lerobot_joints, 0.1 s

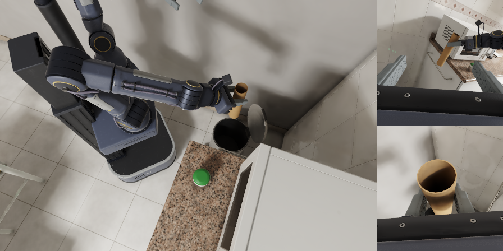R joints 48 -23 20 123 47 22 114, 428 -356 1093, 86 -7 -51, -8 -100 -1, 41. L joints -7 2 -4 113 75 64 83, 410 42 1173, 25 -97 -7, -93 -26 27, 110. Torso joints 438. Camera 85 -652 1782, 18 36 -92, 91 -42 1
{"right_j1.pos": 47.9, "right_j2.pos": -23.1, "right_j3.pos": 20.5, "right_j4.pos": 122.6, "right_j5.pos": 46.9, "right_j6.pos": 21.7, "right_j7.pos": 114.0, "right_grip.pos": 37, "left_j1.pos": -6.9, "left_j2.pos": 2.0, "left_j3.pos": -3.9, "left_j4.pos": 112.9, "left_j5.pos": 74.9, "left_j6.pos": 64.4, "left_j7.pos": 83.1, "left_grip.pos": 100, "t1.pos": 437.8}

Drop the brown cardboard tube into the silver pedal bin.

{"right_j1.pos": 41.8, "right_j2.pos": -15.9, "right_j3.pos": 22.1, "right_j4.pos": 125.7, "right_j5.pos": 51.6, "right_j6.pos": 9.4, "right_j7.pos": 109.6, "right_grip.pos": 35, "left_j1.pos": -6.9, "left_j2.pos": 2.0, "left_j3.pos": -3.9, "left_j4.pos": 112.9, "left_j5.pos": 74.9, "left_j6.pos": 64.5, "left_j7.pos": 83.0, "left_grip.pos": 100, "t1.pos": 437.8}
